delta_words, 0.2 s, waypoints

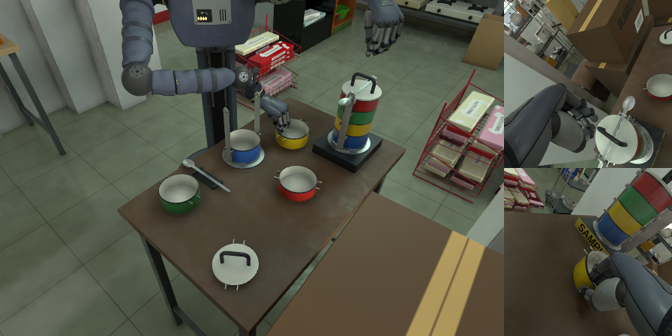R 97 705 955, 15 99 -4, 95 -16 -26, 0, tips 20 44 122, 19 57 125, 4 51 124, -13 51 122, -26 53 109. L 313 382 854, 0 100 0, -25 -1 97, 0, tips 12 -36 120, 24 -51 126, 4 -50 125, -12 -51 122, -27 -53 109. Camera 734, 0 69 73, 100 0 0

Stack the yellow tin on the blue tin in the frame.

R up 20 tipaway 0t498523488i500481491m501494497r500499500l500499500 L left 1 tipaway 0t505468485i496519491m501510495r500500500l500499500
